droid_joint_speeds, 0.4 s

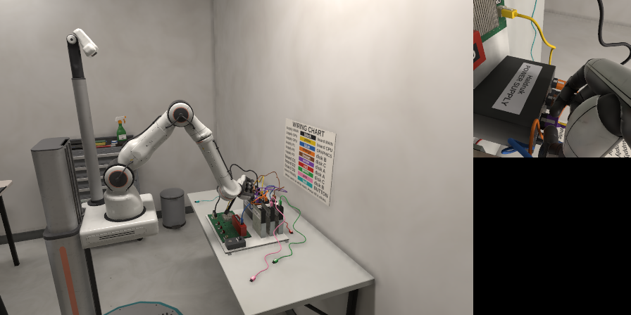R joints 8 41 116 -43 -68 -29, 724 94 149, 88 8 -47, -6 100 7, 7, tips 22 46 155, 25 83 157, 9 65 89, -15 61 79, -31 59 72. Torso joints 591. Base. Camera 121 -1241 814, 33 90 -29, 94 -35 -1

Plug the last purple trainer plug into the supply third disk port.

[0.00, -0.01, 0.00, -0.01, 0.00, 0.01, 0.92, -0.012, -0.052, 0.020, -0.012, 0.051, 0.026, 0.000, 0.000, 0.000, 0.000, 0.000, 0.000, 0.000, 0.000, 0.000, 0.001, 0.000, 0.000, 0.000]
